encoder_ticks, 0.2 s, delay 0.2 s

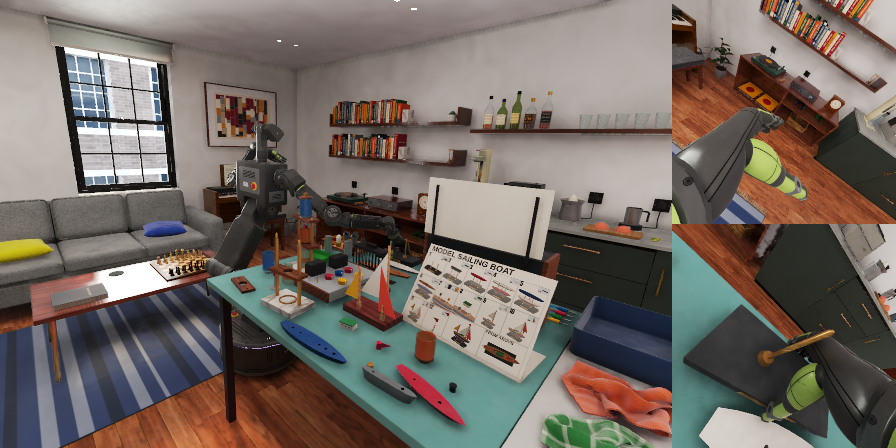R joints 19 54 23 41 59 -60 -57, 391 -751 802, -4 -12 -99, 100 -5 -3, 96, tips 15 -10 123, 21 106 124, 4 102 125, -13 102 121, -28 98 105. L joints 36 62 15 112 74 -84 83, 482 342 1266, 50 -73 -47, -79 -61 10, 96, tips 15 12 123, 21 -106 124, 4 -106 125, -13 -107 122, -28 -104 102. Torso joints 443. Base. Camera -1129 -1630 1404, 73 64 -24, 67 -74 3
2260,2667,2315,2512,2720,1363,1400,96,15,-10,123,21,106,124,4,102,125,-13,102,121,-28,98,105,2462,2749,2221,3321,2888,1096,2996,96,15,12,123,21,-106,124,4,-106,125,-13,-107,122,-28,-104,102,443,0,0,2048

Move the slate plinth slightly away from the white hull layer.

2260,2667,2315,2512,2719,1365,1399,85,16,25,127,20,87,129,4,87,125,-13,96,122,-28,96,106,2462,2748,2220,3320,2888,1096,2996,96,15,12,123,21,-106,124,4,-106,125,-13,-107,122,-28,-104,102,443,0,0,2048
